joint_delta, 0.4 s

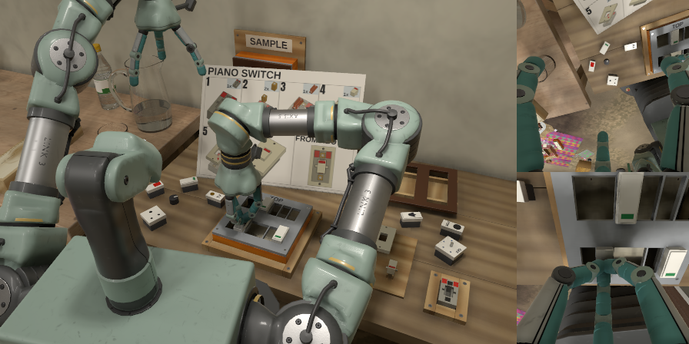R joints 112 19 -94 112 -102 102 12, 393 -25 72, 1 1 -100, -67 -74 -1, 0, tips 0 -4 146, 5 4 146, -5 4 146. L joints 136 6 -132 31 -100 151 -134, 547 169 341, 0 0 -100, 0 -100 0, 142, tips 0 82 147, 71 -41 147, -71 -41 147. Torso joints 188. Base. Camera -273 -247 707, 78 21 -59, 23 -97 -4

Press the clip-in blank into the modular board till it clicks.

R538543492474525537441552t500470501i525514501m474514501 L503501502504500499503500 B500500500
